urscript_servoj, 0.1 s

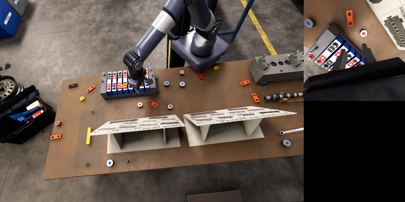R joints 86 43 74 -1 63 -118, 96 -511 1019, -1 0 -100, 54 -84 0, 42. Torso joints 578. Base. Camera 527 -678 1756, -39 21 -90, 58 81 -7
servoj([1.4966, 0.7442, 1.2941, -0.0102, 1.0999, -2.0639])
rq_move(157)
set_torso([0.578])
set_base([0.000, 0.000, 0.0000])

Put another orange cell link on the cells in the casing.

servoj([1.4293, 0.7320, 1.3821, 0.0002, 1.0187, -1.8616])
set_base([0.000, 0.000, 0.0004])
